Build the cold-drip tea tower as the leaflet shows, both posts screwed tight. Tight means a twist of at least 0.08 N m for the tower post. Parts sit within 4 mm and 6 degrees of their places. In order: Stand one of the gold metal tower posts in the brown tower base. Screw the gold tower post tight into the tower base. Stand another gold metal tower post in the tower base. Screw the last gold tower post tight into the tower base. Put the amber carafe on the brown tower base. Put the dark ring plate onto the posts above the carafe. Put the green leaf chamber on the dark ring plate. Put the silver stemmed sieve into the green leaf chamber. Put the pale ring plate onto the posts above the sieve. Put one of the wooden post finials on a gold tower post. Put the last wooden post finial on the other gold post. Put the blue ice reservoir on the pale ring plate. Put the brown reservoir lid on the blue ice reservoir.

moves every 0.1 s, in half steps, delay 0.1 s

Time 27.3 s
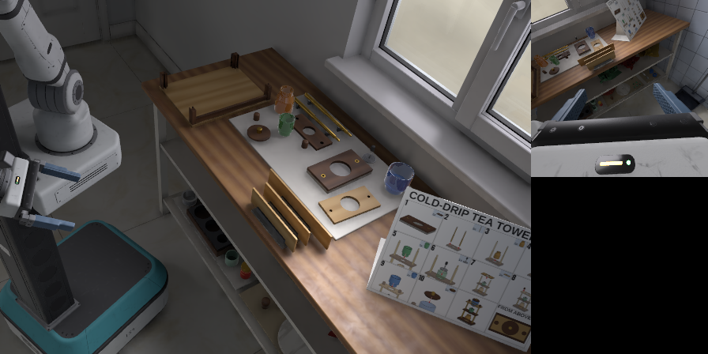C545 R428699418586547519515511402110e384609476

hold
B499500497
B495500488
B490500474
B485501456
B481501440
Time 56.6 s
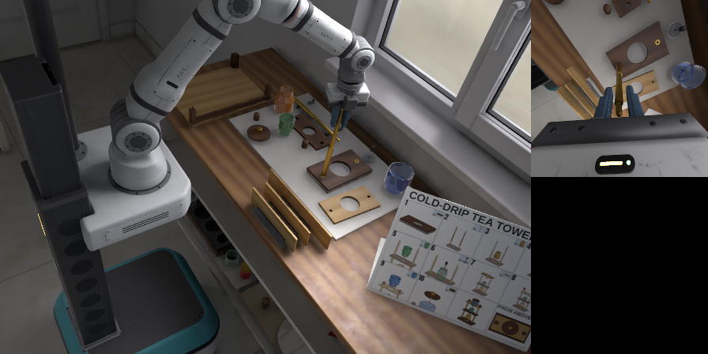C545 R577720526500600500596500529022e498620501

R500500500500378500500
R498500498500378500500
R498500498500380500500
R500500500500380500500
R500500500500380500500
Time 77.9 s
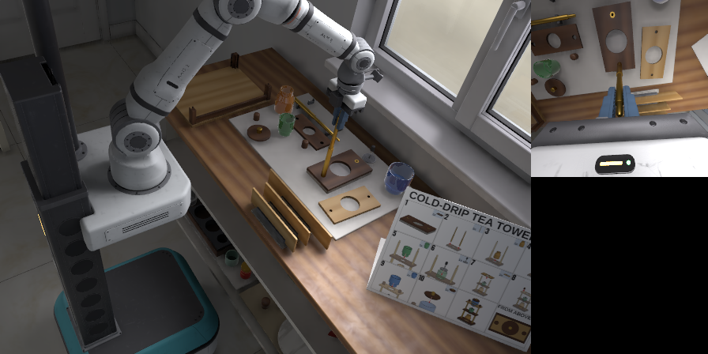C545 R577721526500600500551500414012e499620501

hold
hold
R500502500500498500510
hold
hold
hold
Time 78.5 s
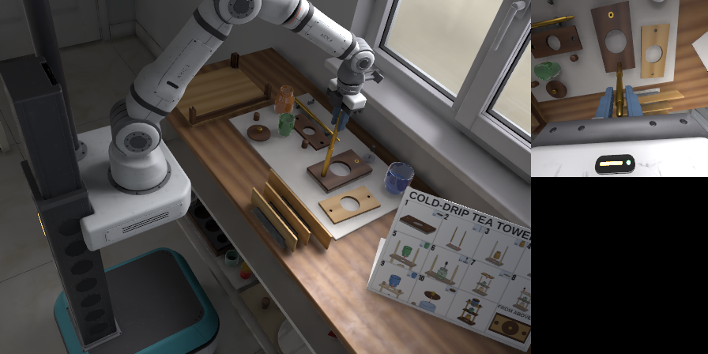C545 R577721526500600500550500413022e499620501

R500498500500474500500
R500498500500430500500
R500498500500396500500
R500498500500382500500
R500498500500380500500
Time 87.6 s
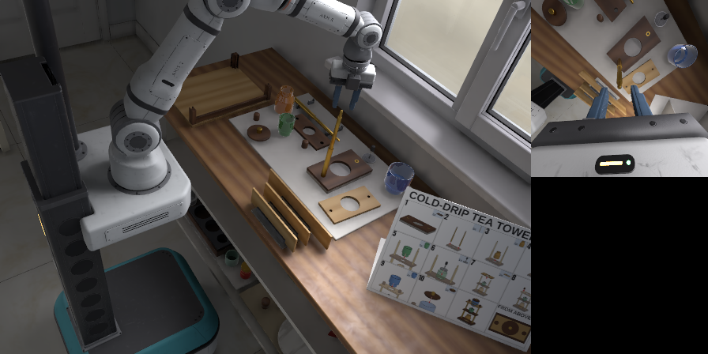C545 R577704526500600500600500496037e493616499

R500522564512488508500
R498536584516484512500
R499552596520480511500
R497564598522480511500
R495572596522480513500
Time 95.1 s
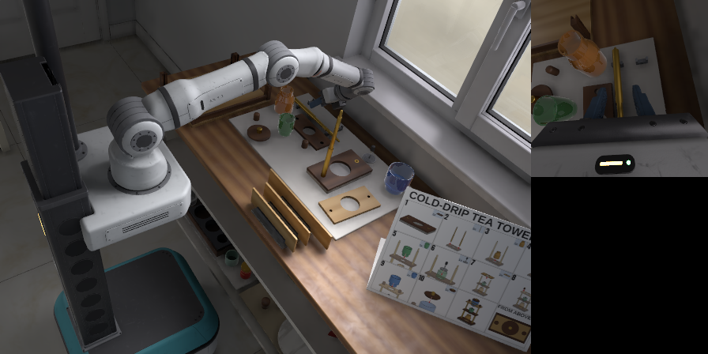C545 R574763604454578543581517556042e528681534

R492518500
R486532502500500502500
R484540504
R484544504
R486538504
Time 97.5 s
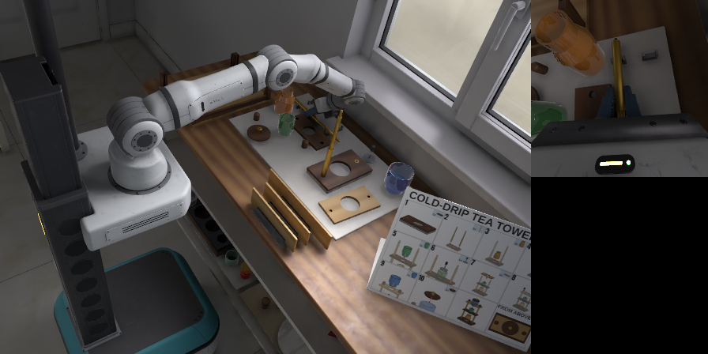C545 R570774605453577543581518556015e528685536

R510460500498500496500
R518448492492496490500
R519446479486494484500
R523444467481492477500
R521448455479490473500
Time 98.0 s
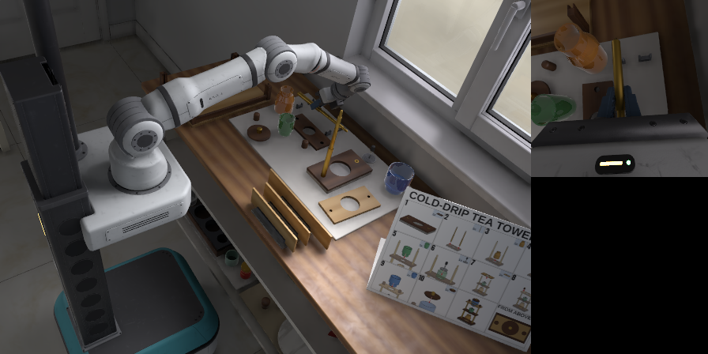C545 R574763603459583536581515557015e527678536

R523454449477488471500
R525460447475488471500
R527464447475488471500
R526466445475488471500
R528470445475488469500
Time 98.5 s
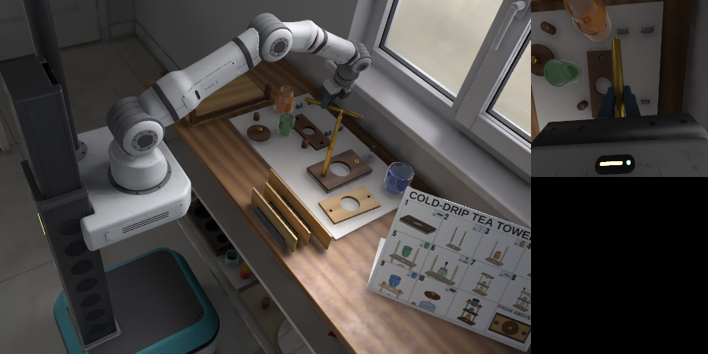C545 R580753590479597515577507563014e521662534

R530474445475490469500
R532478445475490471500
R532482443475490471500
R532484445475488471500
R533484447475488471500
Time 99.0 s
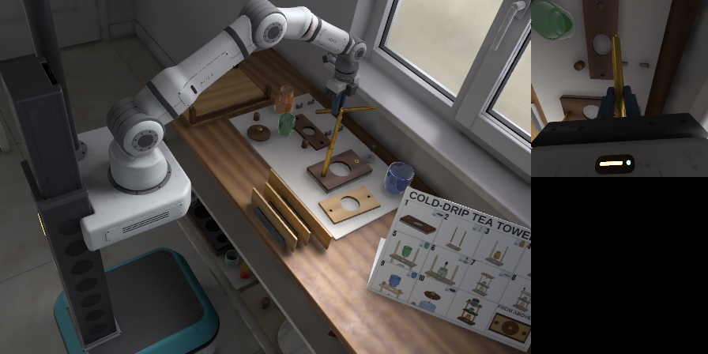C545 R588748576504600494572501569015e516651532

R535486447475488471500
R535488447475490469500
R533490449475490469500
R531490449475488471500
R533494449477488471500
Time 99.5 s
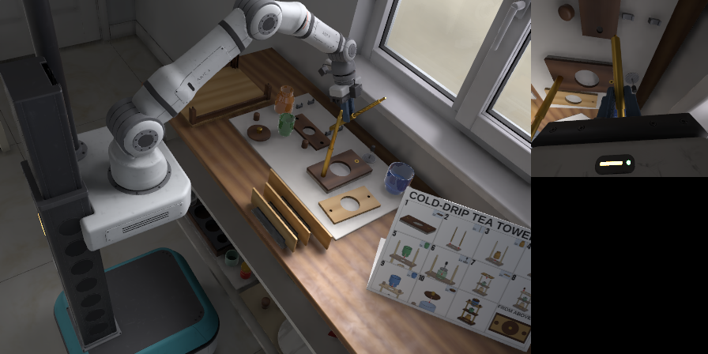C545 R596745563531592475565498576015e512646531

R533496451477490471500
R531498453475490469500
R529498453475488471500
R527502455477488471500
R525502459479490473500
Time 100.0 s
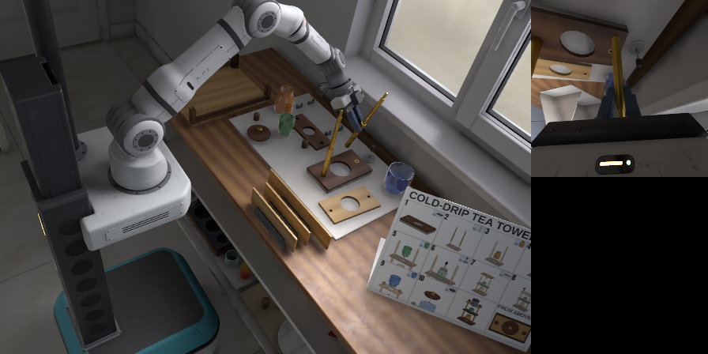C545 R604744551556574463556499583015e511644531

R519504471483492478500
R512502484490494486500
R506500492
R502498498498500498500
R500498500
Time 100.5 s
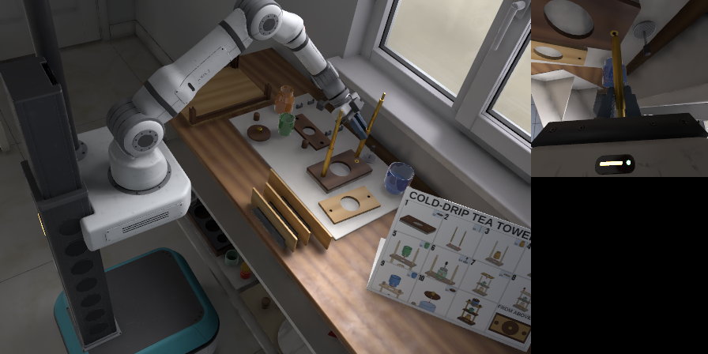C545 R608745546567562459552500585015e512646531

hold
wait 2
R500498500500500498500
R500498498498500496500
R498498498496500494500
R498500498496500492500
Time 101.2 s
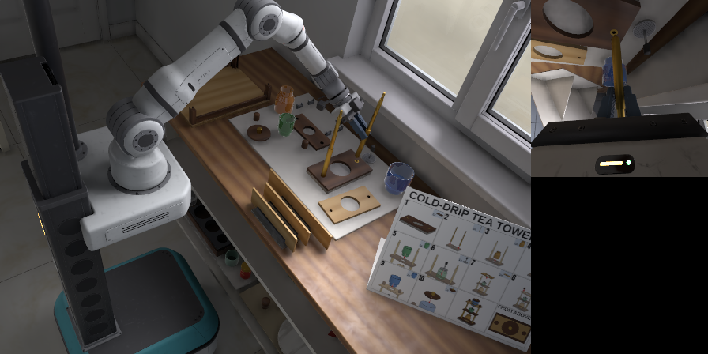C545 R608745546568561458552500585015e512646531

R498502500496500492500
R498506500496500494500
R498510500
R500514498
R500514498
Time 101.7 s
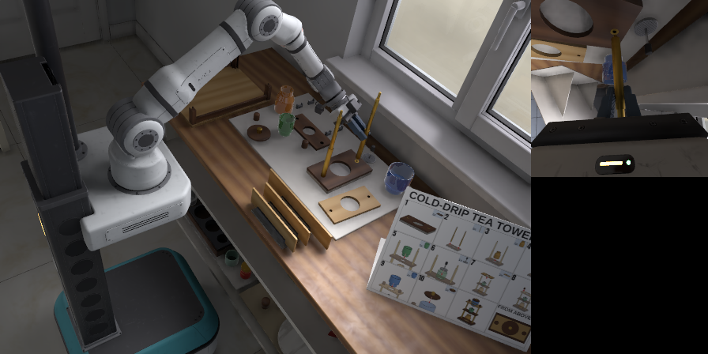C545 R608746546571556456552500585015e513648533

R500512498
R500506500
R500504500
hold
hold
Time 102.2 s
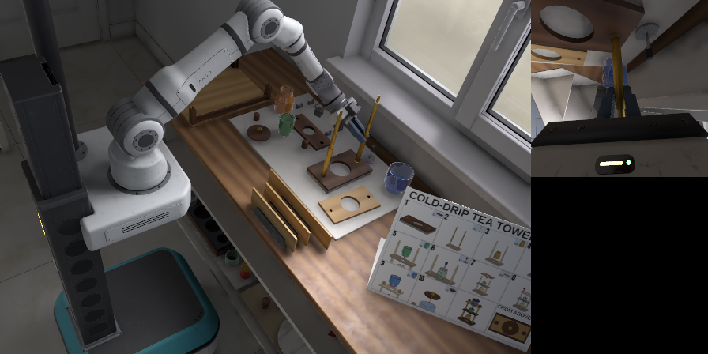C545 R608748546571556456552500585015e514649533

R500502500500500500521
hold
hold
hold
hold
hold
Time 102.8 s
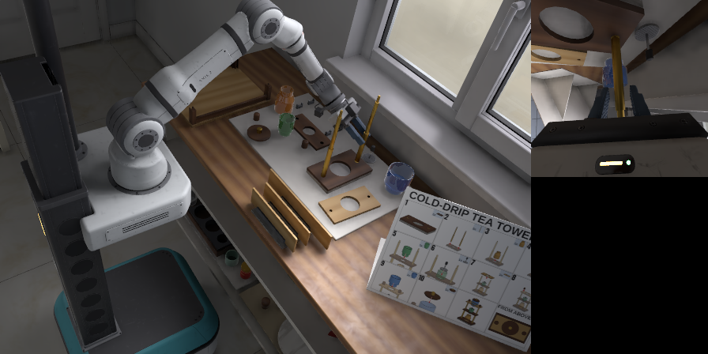C545 R608749546571556456552500585036e514649533

R500492500
R500476500502500502500
R502450498504500504500
R504420496506500508500
R504404496506500512500
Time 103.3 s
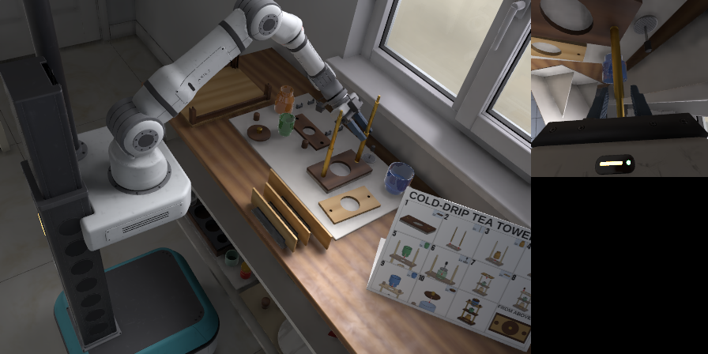C545 R608742545570558457552500585036e512646532

R504398496506500514500
R502414496508502518500
R502436496513502522500
R500466498517500528500
R500486500521500531500
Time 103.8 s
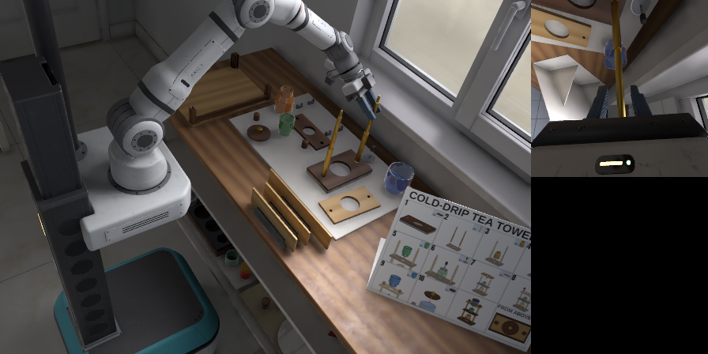C545 R609722545559571462553501585036e506634524

R498496502521500533500
R498500502521500533500
R498500502523500535500
R498498502523500535500
R496498502523500535500
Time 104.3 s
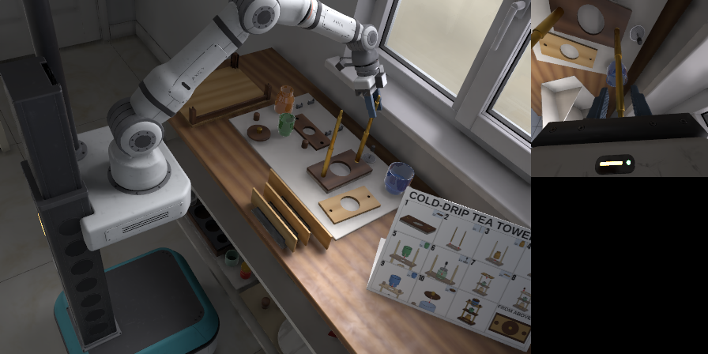C545 R608721545535591478553500585036e510635518

R494500504521500535500
R496498502521500533500
R496498502521500533500
R496496502519500527500
R498496502513498520500
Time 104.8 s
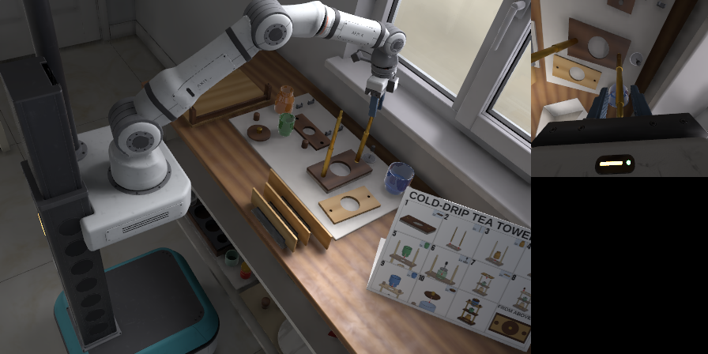C545 R607720546507600495552500585036e518642514

R498498500506480512500
R498498500502446506500
R498500498500418502500
R500498500500406500500
R500498500500406500500
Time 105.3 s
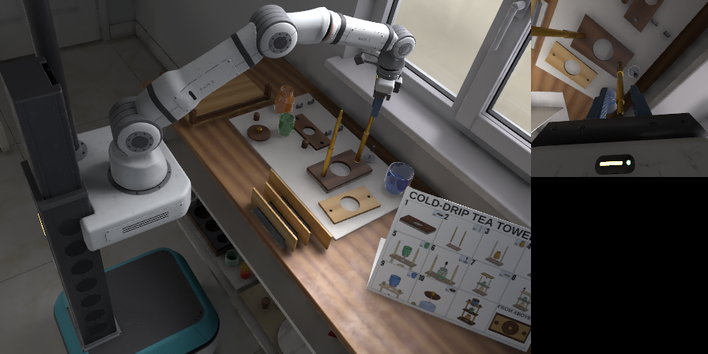C545 R607720546500600500515500599036e522646513

R500500500500406500500
R500500500500426500500
R500500500500460500500
hold
R500500500500498500500
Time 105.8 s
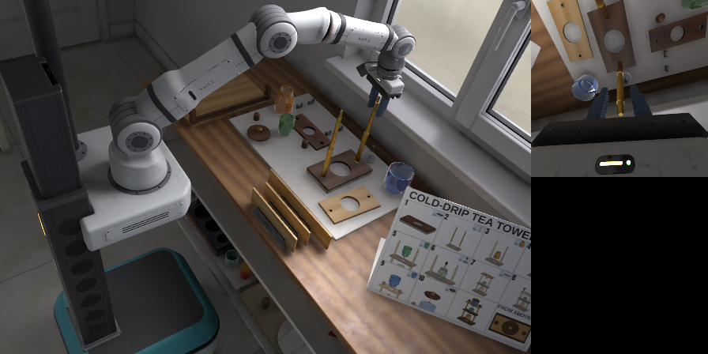C545 R607720546500600500458500591036e522646513

hold
hold
R500498500500500500464
R500498502
hold
R498500502
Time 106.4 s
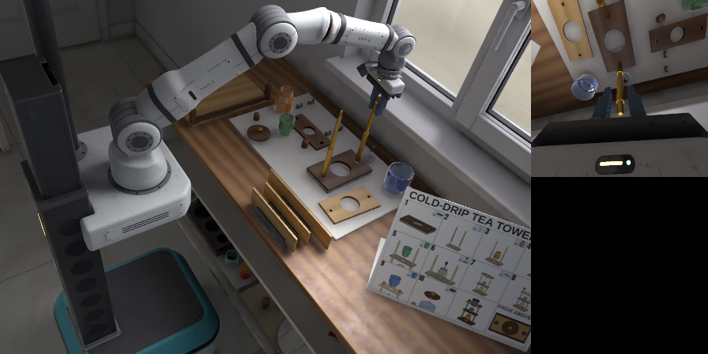C545 R607720546500600500458500591020e522646513

hold
hold
hold
R500500500500508500500
R500500500500542500500
R500502500500580500500
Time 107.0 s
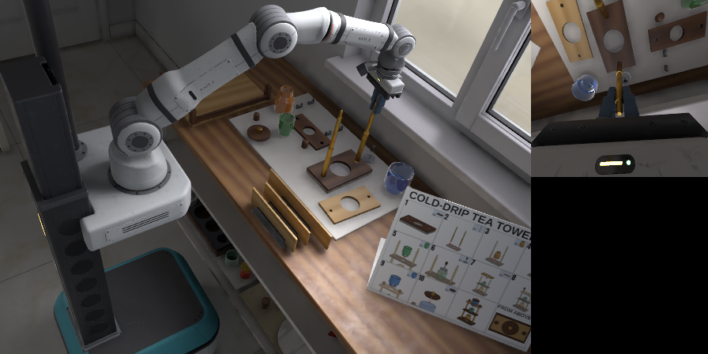C545 R607720547500600500461500592012e522646513

R498502500500602500500
R498504500500608500500
R498504500500608500500
R500504500500608500500
R500504502500608500500
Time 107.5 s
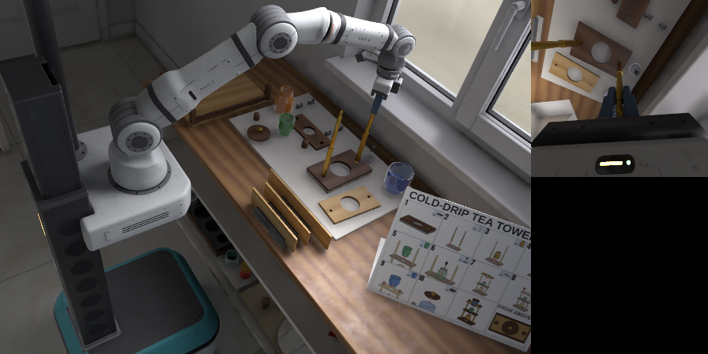C545 R607720546500600500546500589012e522646513

R500504502500608500500
R500504502500608498500
R500504502500608498500
R500504502500610500500
R500504502500610500500
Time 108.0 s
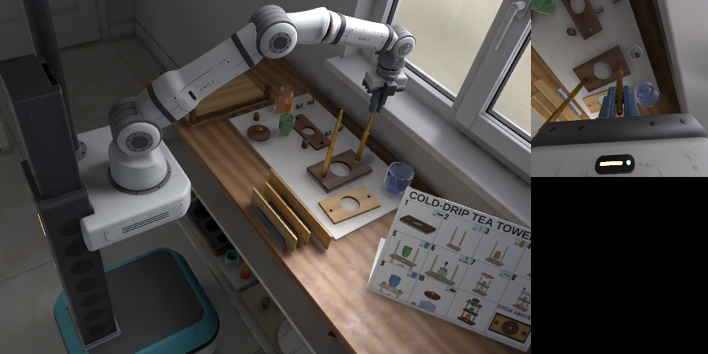C545 R607720546500600500599500516012e522646513

R502504502500608498500
R502504502500608498500
R502504502500608498500
R502504502500602498500
R504504502500566498500
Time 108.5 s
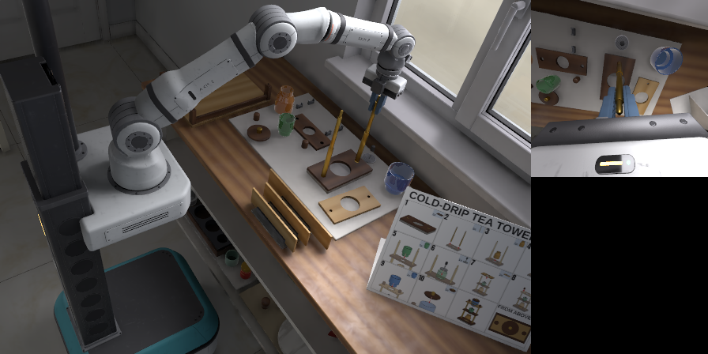C545 R607720546499600500571500430012e522646513

R504504502500528498500
hold
hold
R502504500500500500510
hold
hold
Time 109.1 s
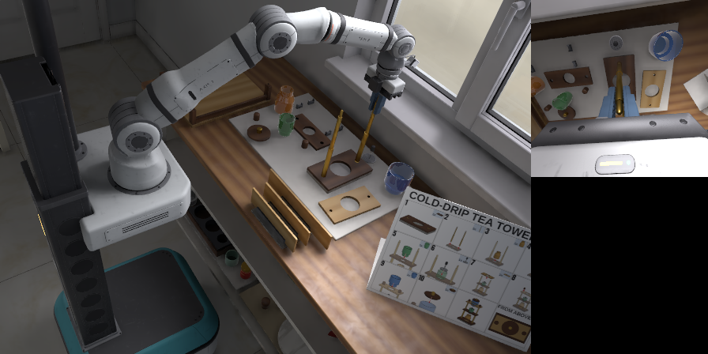C545 R607720546499600500555500416012e522646513

hold
R500498500500490498500
R500498500500452498500
R500498500500410500500
R500498500500386502500
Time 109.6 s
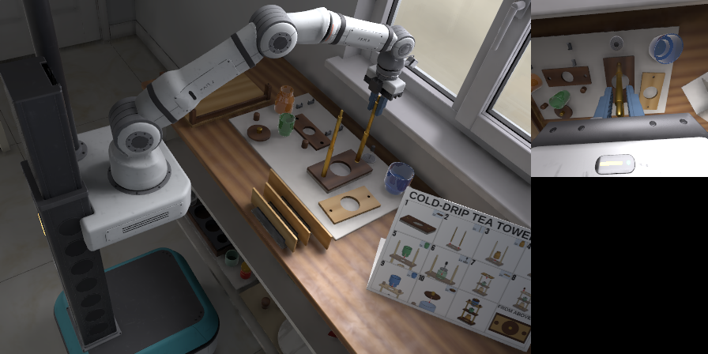C545 R607720546500600500564500423022e522646513

R500498500500380500500
R500498500500378500500
R500498500500378500500
R500500500500380500500
R500500500500380500500
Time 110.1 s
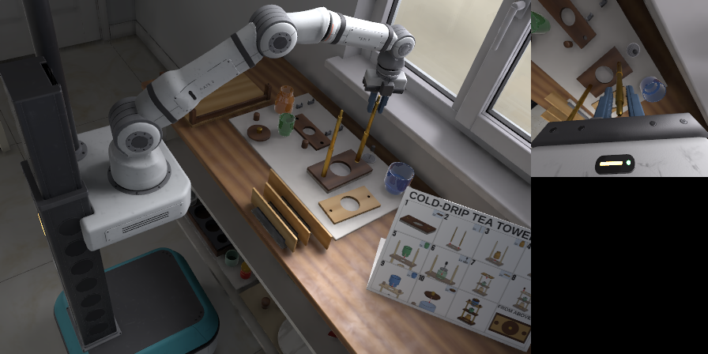C545 R607720547500600500599500515022e522646513

R500498500500378500500
R500498500498378500500
R500500500498380500500
R498500500500380502500
R498500498500378502500
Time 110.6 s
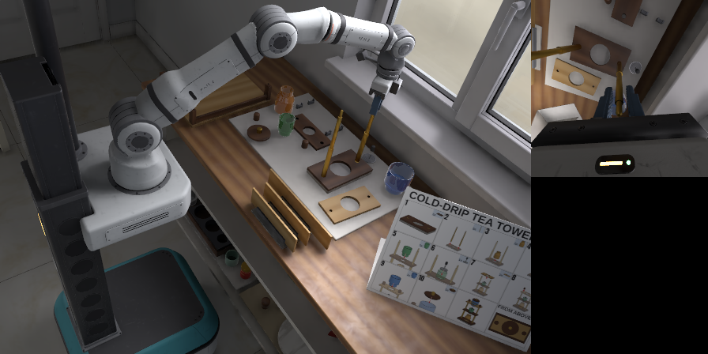C545 R607720547500600500538500593022e522646513

R500500498500378500500
R500500500500380500500
R500498500500380500500
R500500500498380500500
R500500500498378500500
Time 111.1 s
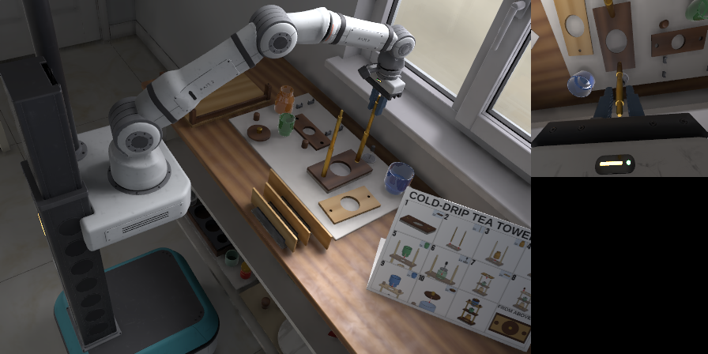C545 R607720547500600500439500579022e522646513

R498500500500378500500
R500500500500378500500
R500498498500380500500
R500498500500380500500
R500500500500380502500
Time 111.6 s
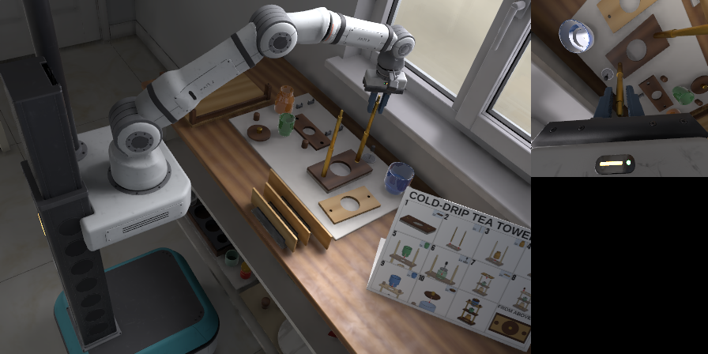C545 R607720546500600500401500487022e522646513

R500500500500378500500
R500500500500378500500
R498498500500378500500
R500498500498380500500
R500500500500386500500
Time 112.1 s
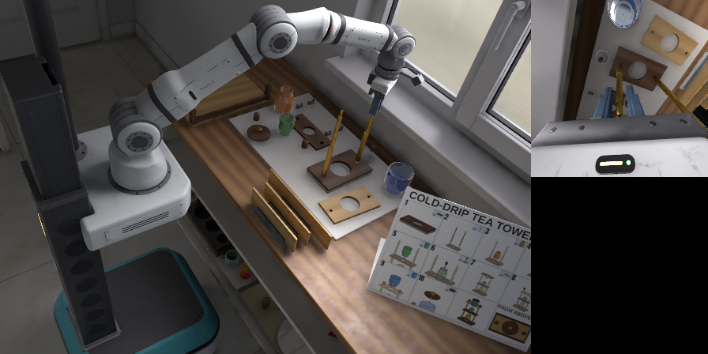C545 R607720546500600500461500408022e522646513

R500500500500426500500
R500500498500468500500
hold
hold
R500500500500502500479
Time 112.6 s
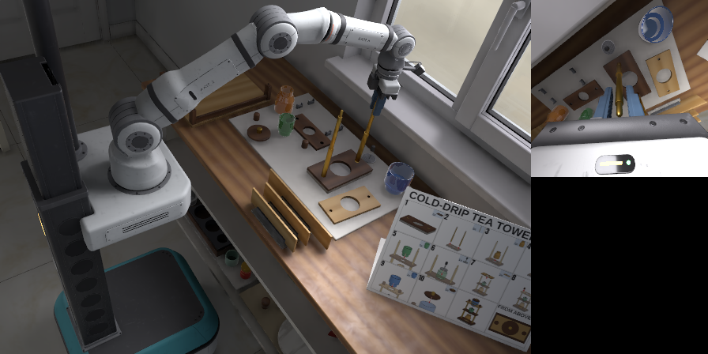C545 R607720546500600500515500401022e522646513

hold
R500498500500500500500
hold
R498498498500508500500
R498500500500546500500
